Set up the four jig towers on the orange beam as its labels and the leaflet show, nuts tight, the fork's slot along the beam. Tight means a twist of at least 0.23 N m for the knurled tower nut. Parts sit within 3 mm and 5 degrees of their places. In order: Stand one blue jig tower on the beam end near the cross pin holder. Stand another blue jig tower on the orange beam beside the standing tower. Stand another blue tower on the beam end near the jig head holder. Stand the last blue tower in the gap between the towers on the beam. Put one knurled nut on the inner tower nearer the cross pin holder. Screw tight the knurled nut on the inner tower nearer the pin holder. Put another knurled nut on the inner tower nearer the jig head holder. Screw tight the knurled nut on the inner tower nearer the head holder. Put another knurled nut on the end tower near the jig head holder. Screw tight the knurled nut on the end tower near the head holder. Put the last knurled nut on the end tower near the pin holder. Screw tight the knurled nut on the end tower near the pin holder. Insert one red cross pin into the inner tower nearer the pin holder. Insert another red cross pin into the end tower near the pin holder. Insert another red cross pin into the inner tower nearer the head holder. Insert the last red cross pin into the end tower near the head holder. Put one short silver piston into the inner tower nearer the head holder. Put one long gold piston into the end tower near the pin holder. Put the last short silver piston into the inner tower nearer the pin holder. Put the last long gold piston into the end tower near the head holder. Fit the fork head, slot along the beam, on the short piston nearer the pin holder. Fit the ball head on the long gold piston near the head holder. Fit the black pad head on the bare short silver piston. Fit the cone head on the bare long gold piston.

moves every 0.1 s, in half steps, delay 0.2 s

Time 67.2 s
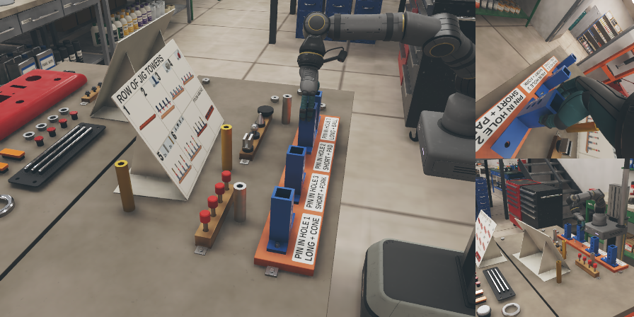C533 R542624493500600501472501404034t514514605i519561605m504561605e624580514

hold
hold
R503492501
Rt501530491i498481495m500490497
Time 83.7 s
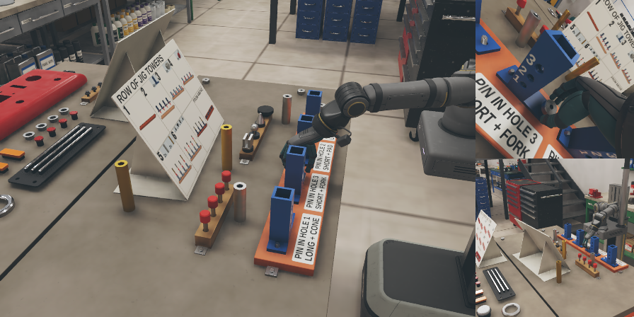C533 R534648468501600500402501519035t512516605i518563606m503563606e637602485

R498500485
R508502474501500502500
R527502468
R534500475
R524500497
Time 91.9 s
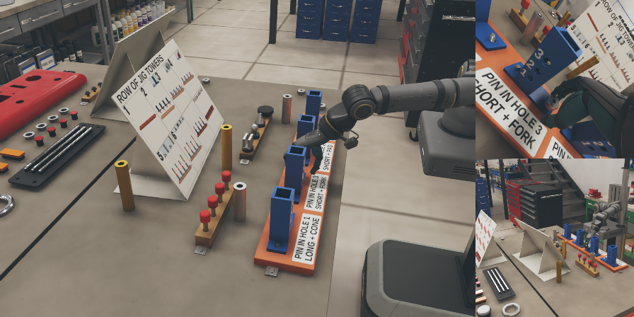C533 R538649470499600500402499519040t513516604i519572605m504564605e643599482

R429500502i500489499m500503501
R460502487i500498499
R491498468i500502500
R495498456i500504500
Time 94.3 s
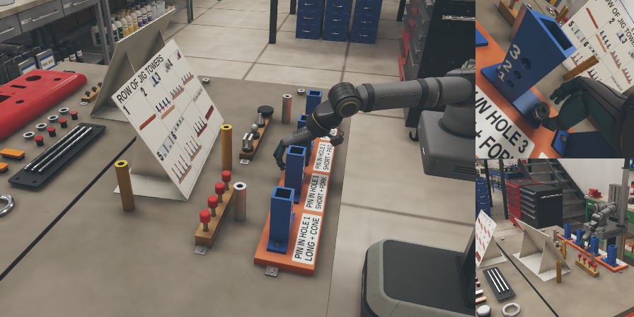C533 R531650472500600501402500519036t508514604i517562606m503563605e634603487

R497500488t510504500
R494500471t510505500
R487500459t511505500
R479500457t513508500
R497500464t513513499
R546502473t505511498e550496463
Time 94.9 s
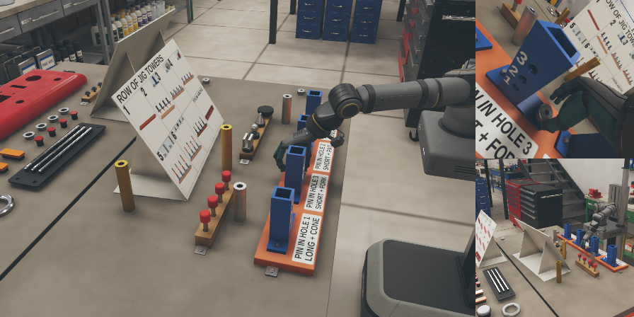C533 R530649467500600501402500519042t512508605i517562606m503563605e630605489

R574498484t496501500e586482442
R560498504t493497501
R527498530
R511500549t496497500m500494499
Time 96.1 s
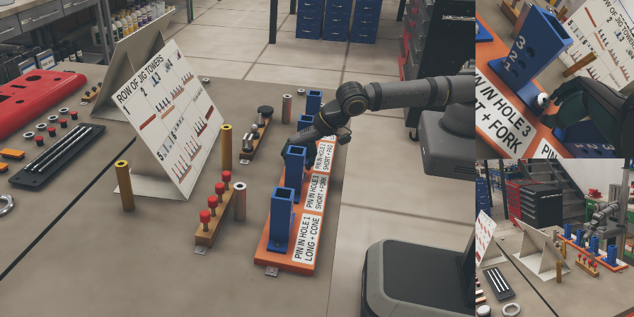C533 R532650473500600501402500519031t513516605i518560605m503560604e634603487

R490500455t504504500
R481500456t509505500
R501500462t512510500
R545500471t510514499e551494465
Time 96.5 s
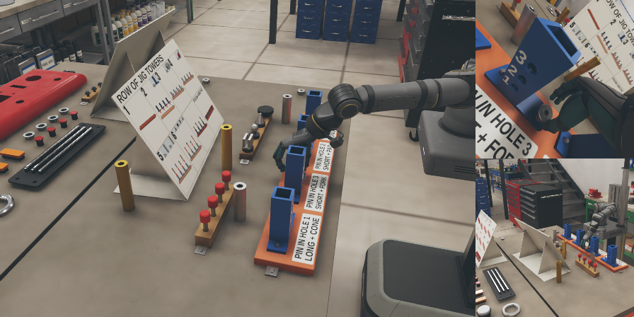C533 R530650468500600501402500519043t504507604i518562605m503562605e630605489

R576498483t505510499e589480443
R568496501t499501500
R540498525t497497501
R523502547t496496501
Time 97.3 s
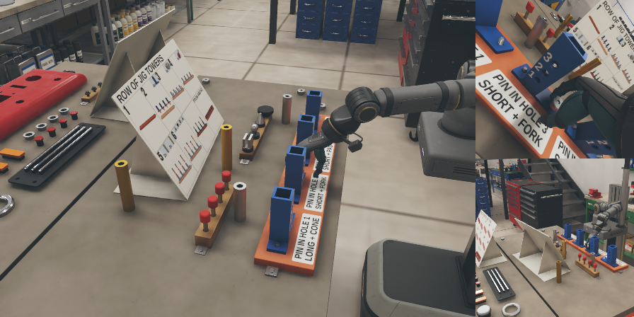C533 R539650467499600499401499517045t513516605i522570606m506578606e644600481

R425498514i496484499m500494499
R446502490i499496500m500504501
R479502473i500501500m501508502
R497498460
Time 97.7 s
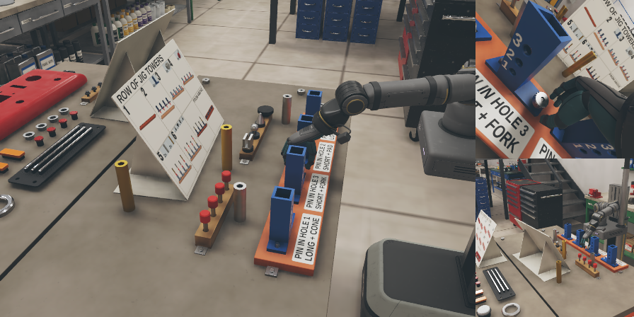C533 R531650474500600500402500519030t513516605i518560605m503555604e634602487

R491500454t504503500
R481500456t509504500m500501500
R501498458t514506500
R549498457t521511501e552496462
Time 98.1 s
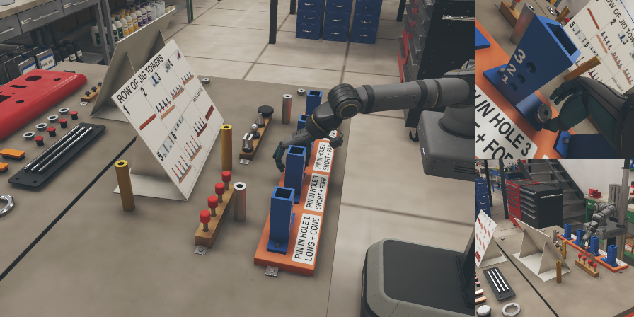C533 R530650469500600501402500519040t499510603i518562605m504562605e630605489

R576496464t525515502
R569498494t514511500
R543498526t500501500
R526500547t495497500m499494499
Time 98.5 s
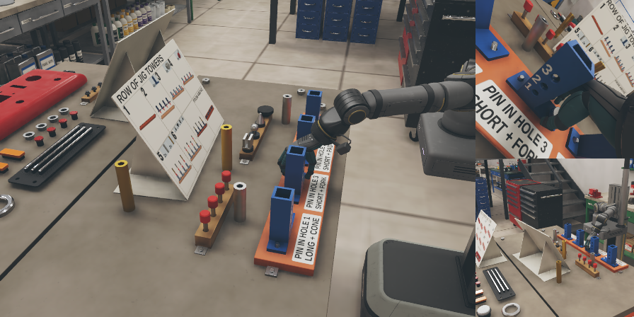C533 R536650462500600500402500519033t517518604i518562605m504564606e640604483

R516500563m498488498
R509500574m495483497
R495500575m492478496
R477500572i497499500m490474496
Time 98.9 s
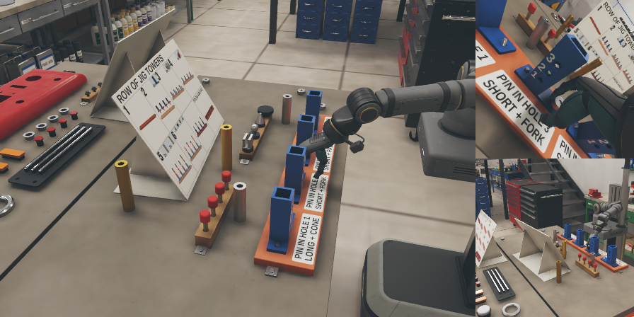C533 R540650465499600499401499516042t514517604i519563605m512579606e645599481

R503496498500502500500t499493501i492507500m493475496 B500500500
R507496500498500501500i488503500m497478495
Ri493500499m500503500
Rt500498500i498493500m500511503
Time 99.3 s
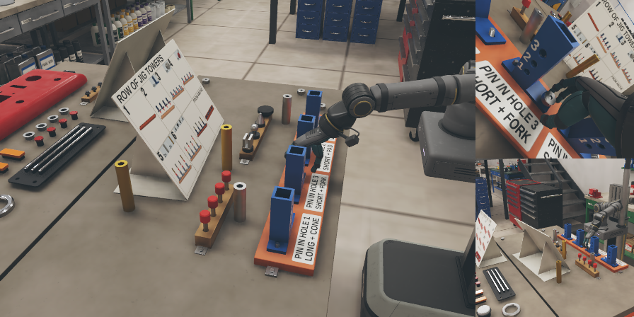C533 R539649471499600499401499516039t513514605i518572606m502558603e644598482

Ri501490500m501513503
R499494491500500500500i503488500m501512502
R497488490501504497500i503486500m502510501
R487480494502506496500i504485500m502508501
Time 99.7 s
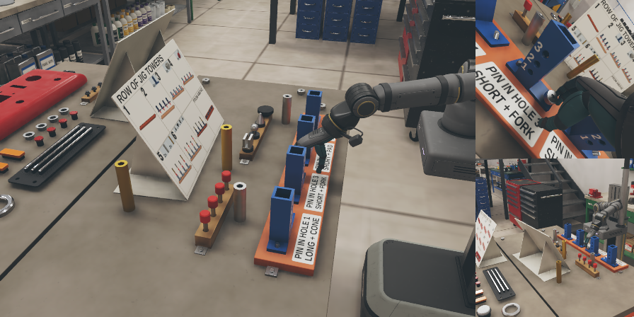C533 R540650469499600498401499515049t512510605i513578605m501565605e644598482

R474472499i504484500m503504501
R472474503i504484500m502500500
R476484507i502493500m500496500
R487492505i501504501m499495500
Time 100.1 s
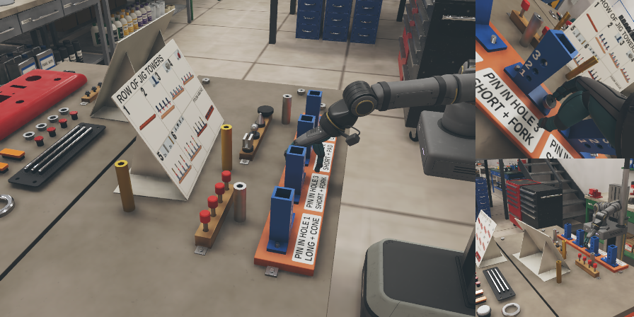C533 R537647468500600500402500518047t512510605i516564605m504574606e639599484

Ri500507501m499496500
Ri500507500m500498499
hold
Ri500502500
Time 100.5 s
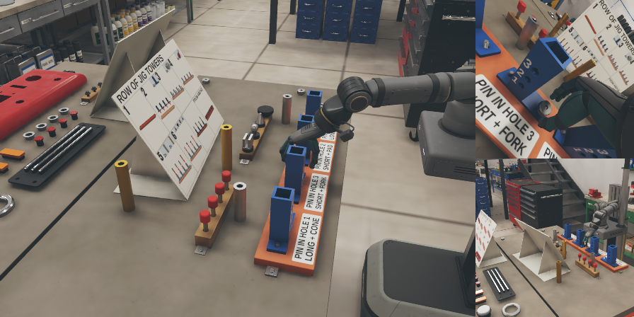C533 R535645469501600500402501518045t512510605i518566606m503569606e638599485

hold
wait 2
R499496503t500495500i500504500m500504500
R499492503
R500476507m500504500
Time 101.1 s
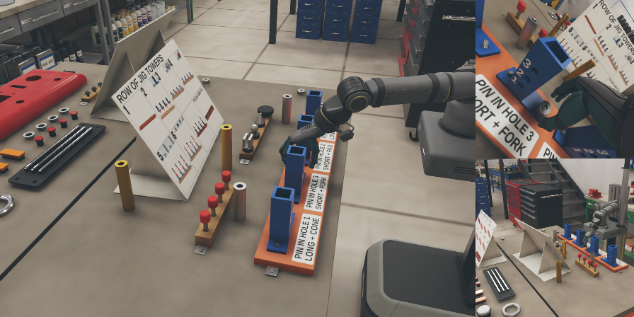C533 R535645469500600500402500518048t512509605i518570606m504569605e638599485

R501454518
R505426539e510466508
R508404560500498500500e514452512
R511394577
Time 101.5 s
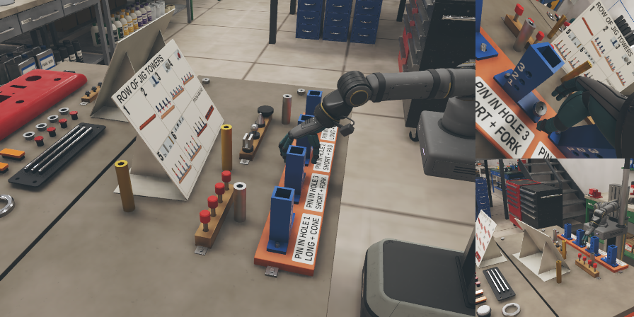C533 R535639471500600500402500518055t512505605i518573605m504573605e638596486

R512396591500496500500
R515418607500496500500
R517444623500496500500
R518470633500496500500e519446528
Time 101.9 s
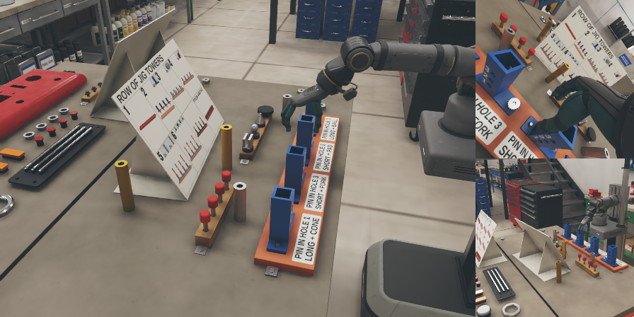C533 R537623485500600500401500516055t512505605i518573605m504573605e641586489

R518488640500496500500e514452531
R518496645500496500500e510454536
R519498647502496499500e503454545
R521500646502494499500e497456550
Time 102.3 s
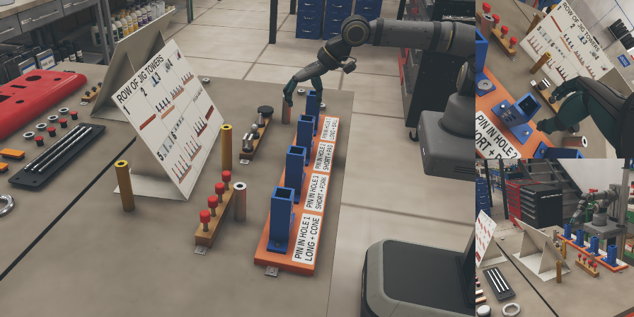C533 R540619507500600499401500514055t512505605i518573605m504573605e644577494

R520502644e493460555
R518508645500494500500e488464558
R518516645
R519530642500496500500
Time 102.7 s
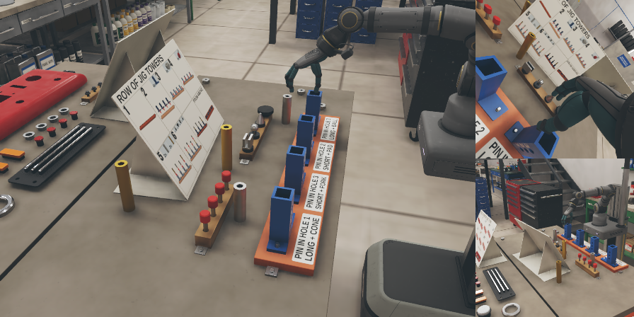C533 R544620530500600499401500511055t512505605i518573605m504573605e643570503

R518544636500496500500
R518552633e467490562
R517554634500496500500e459498561
R518554633501496502500e456506563
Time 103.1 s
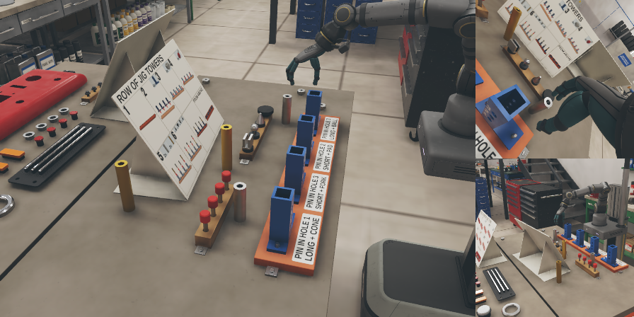C533 R547626553500600499400500508055t512505605i518573605m504573605e639566514

R517556634501496502500e451512566
R518556633501496502500e448520570
R518556633500496500500
R518556633500496500500
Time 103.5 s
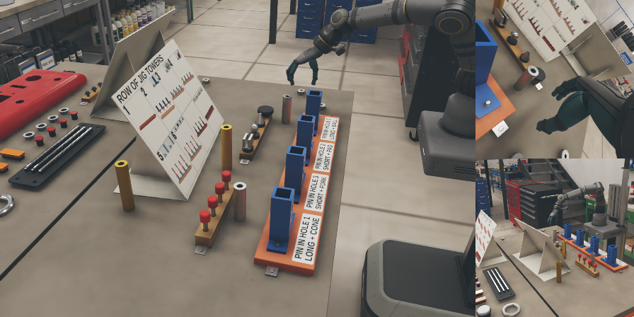C533 R550635575500600500400500506055t512505605i518573605m504573605e631568525

R517556631500496500500
R515554624500496500500
R515552612501496502500e460548575
R512548583
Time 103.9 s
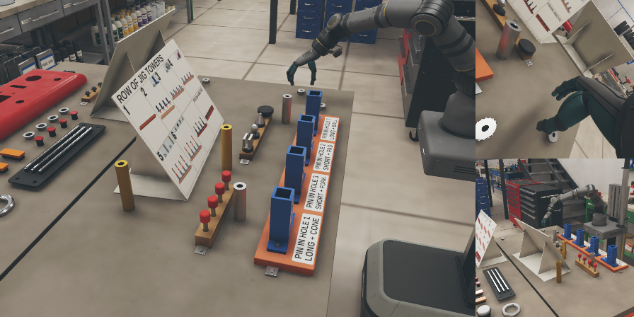C533 R553644596500600500400500503055t512505605i518573605m504573605e623574538

R508542553501498502500
R504528526
R502514511
hold
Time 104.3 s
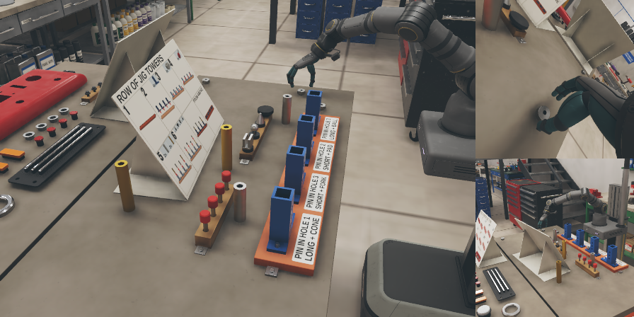C533 R554652607500600500400500502055t512505605i518573605m504573605e619580546

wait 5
R499500498
hold
hold
hold
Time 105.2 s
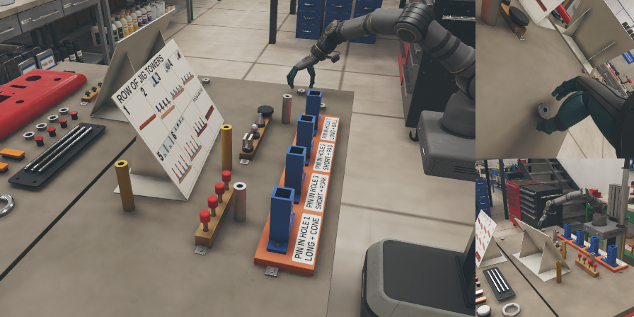C533 R554652607499600500400499502055t512505605i518573605m504573605e619580546

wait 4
R502514503t500504500i500495500m500495500
R504528502t500510500i500489500m500489500
R504532502t500510500i500489500m500488500
R501526502t500510500i500488500m500488500
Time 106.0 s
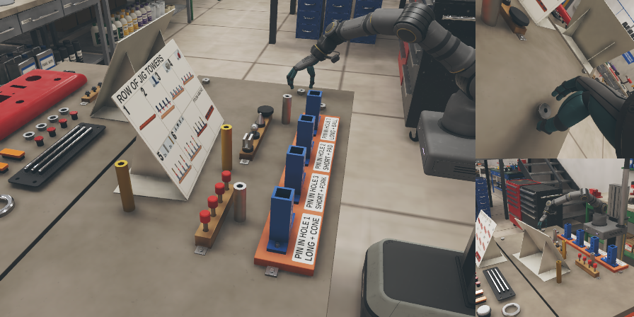C533 R555653607500600500400500502051t512507605i518570606m504571605e619581547

R501514502t500510500i500487500m500488500
Rt500511500i500493500m500490500
Rt500510500i500499500m500495500
Rt501504499i500495499m500500499
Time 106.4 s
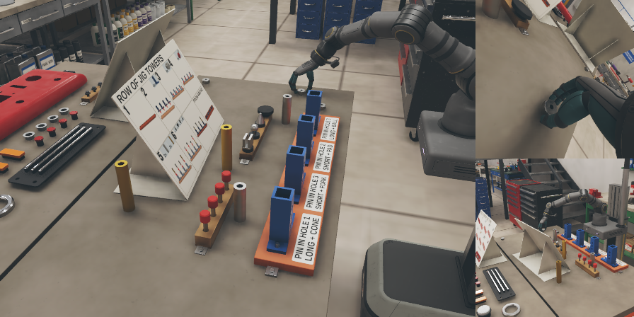C533 R555657608499600500400499502025t512519605i518556606m504556605e618582547

Rt501509497i500490497m500497498
R500500500t502515495i499486496m500495497
R500492500i499488496m500495498
R500480500t501516496i499488497m500495499
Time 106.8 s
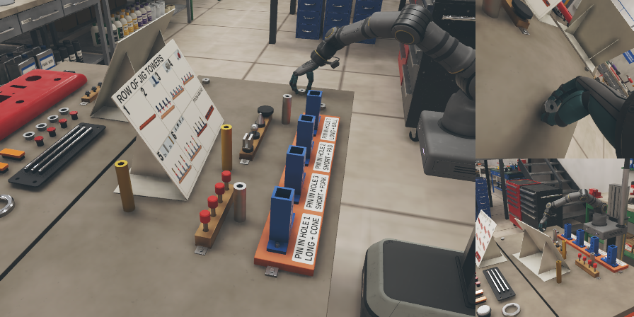C533 R555657608500600500400500502023t512520605i518555606m503555605e618582547

R500464500
R501452502t501513497i500490497m500496499
R501460502
R501476502i499490497
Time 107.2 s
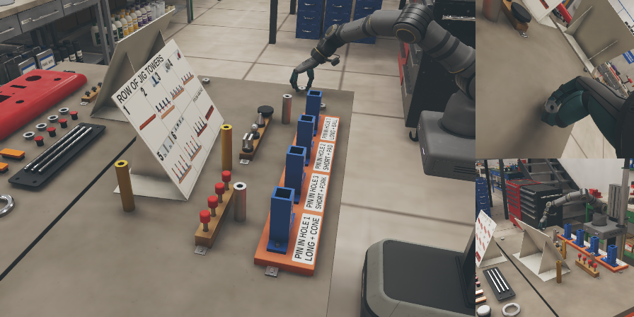C533 R555653607499600500400499502022t512520605i518554606m503555605e619580547

Rt502515496i499489497m501495498
Rt502517495i499488496
Rt502518495i499487496m501494498
Rm500494498
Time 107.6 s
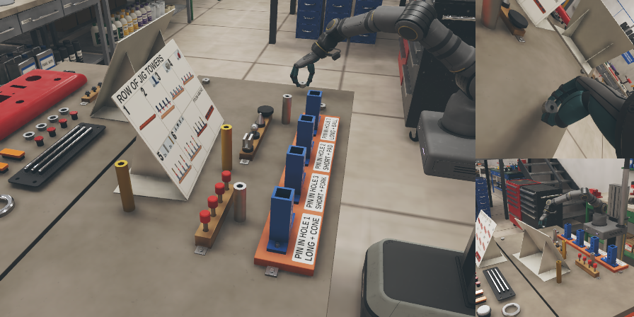C533 R555650608499600500400499502022t512520605i518554606m504555605e620579547

R498490485500498500500
R496478458500494500500t503518495
R493462425500490500500e520470451
R492450400500486500500e531460438
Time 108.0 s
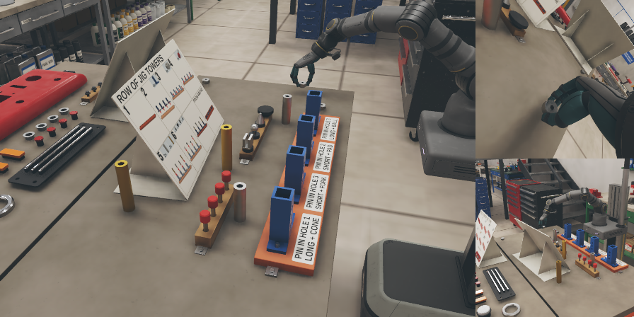C533 R555649605499600500400499501022t512520604i518554606m503554605e621578545

R490440385500484500500e539456433
R490436378499484498500
R489436376499484498500
R489438376499482498500
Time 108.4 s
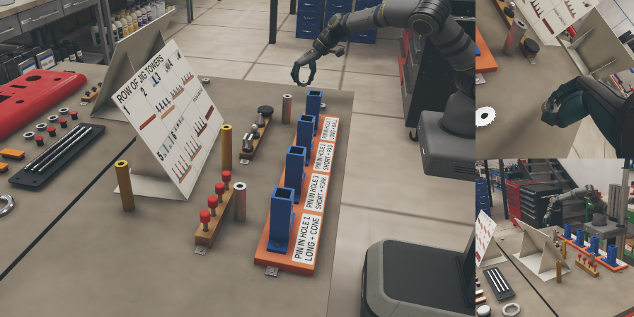C533 R553640588499600500400499492022t513520605i518554606m503554605e626571535

R489438376500482500500
R490438378500482500500e551472456
R489436376500482500500e548478460
R489436376497482499500e543484463
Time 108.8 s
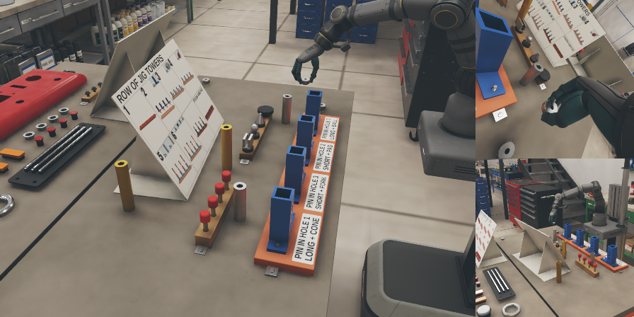C533 R551630567499600501401499483022t513520605i518554606m503554605e636565527

R488440374497484499500e541486467
R490450373499484498500e534490468
R490466369500484500500e530496468
R489482367500482500500e522502466
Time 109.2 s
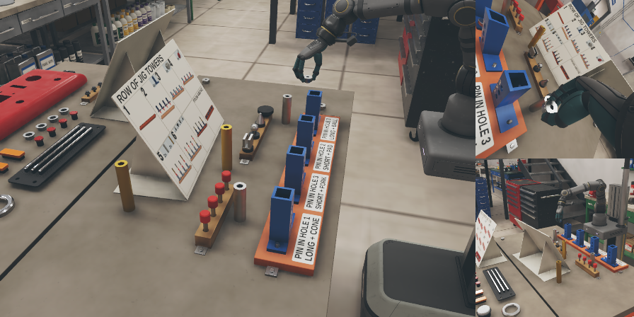C533 R549620546500600500404500474022t513520605i518554606m503554605e642562521

R490506373498482501500
R490532389498484501500
R492560405500484500500
R492586416500484500500
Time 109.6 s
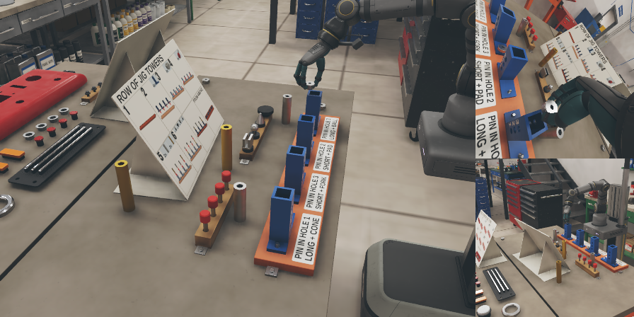C533 R547620525499600500407500464022t513520605i518554606m503554605e645563516

R494600427500484500500t502515496i499488496m501495498e477526472
R495600436498486501500t502517496i499487496e473528474
R497588451498488501500
R498572469t502518495
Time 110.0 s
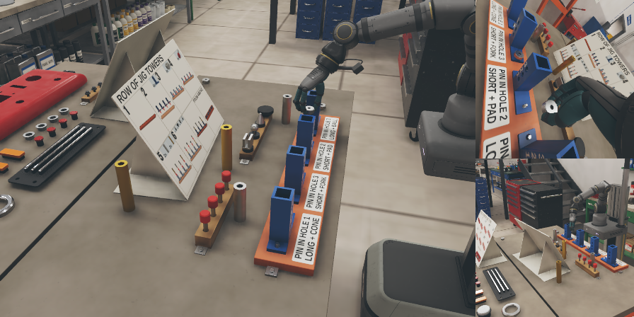C533 R546635512500600500410500456022t513520605i518554606m504554605e642566511

R498550485500496500500
R500528496t502516496i498489496
Rt502513497i499490497m500496499
hold
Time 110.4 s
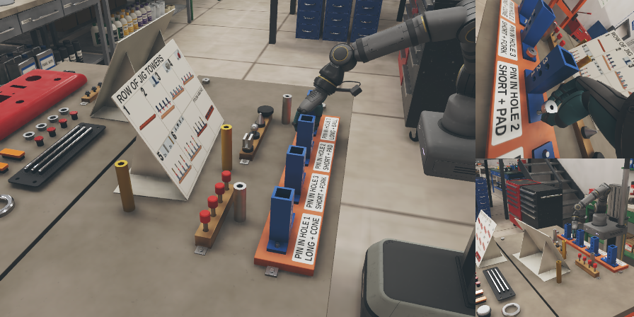C533 R545645508499600500412500453022t512520605i518554606m504554605e639569509

hold
hold
hold
hold
hold
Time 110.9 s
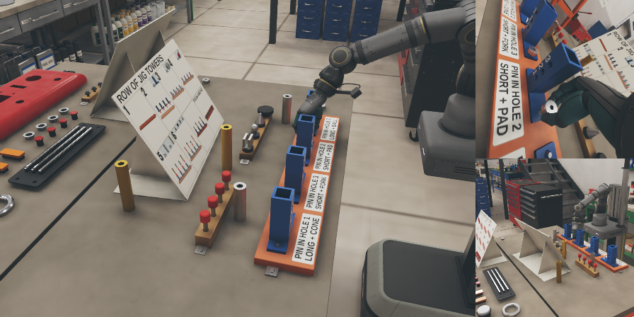C533 R545645508499600500412500453023t513519605i518554606m504554605e639569509

hold
R501502502
R499506503498500501500
R500510504
R500512504
R501512502
R501512502500506500500
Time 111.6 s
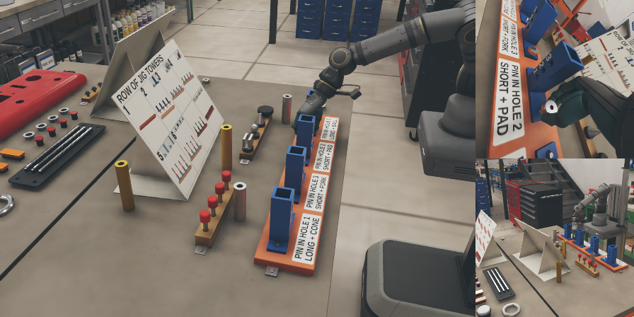C533 R545646508499600499412499453023t513519605i518554606m504554605e638569510

R501510502499538498500
R501508502499574498500e533518438
R501502502499602498500t502514497m500495498e546546401
R501498502500608500500t502516496i498488496
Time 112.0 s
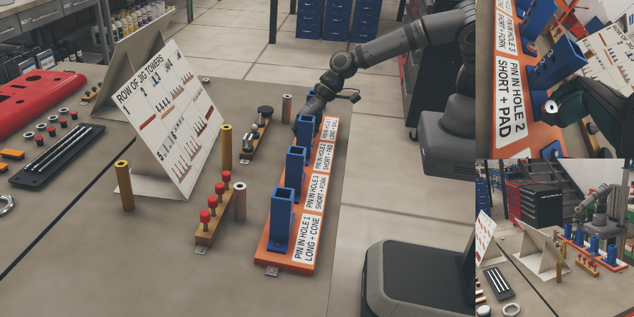C533 R545649508500600499405500468022t513520605i518554606m504555605e640570506

R500494500501582502500t503516496i498487495m500493497
Rt503517495i498486495
hold
R503494501
